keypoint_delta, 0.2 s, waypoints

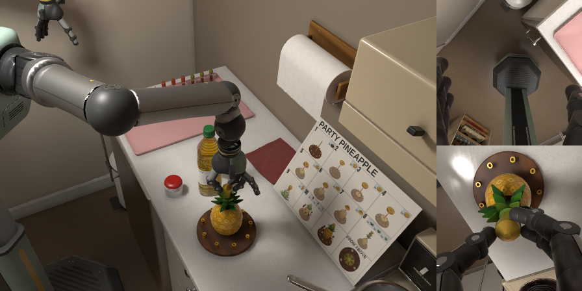R 31 897 794, 0 100 2, 99 0 14, 26, tips 0 -23 145, 23 9 146, 0 20 147, -23 79 145. L -613 805 1475, 0 100 0, 94 0 -33, 126, tips 0 76 145, 23 -74 147, 0 -74 147, -23 -74 147. Base. Camera 1113, 0 68 73, 100 0 0

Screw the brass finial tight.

R500500499485500497517500503t500490500i500518500m500507500r500515492 L500500499500499501500499501 B500500500
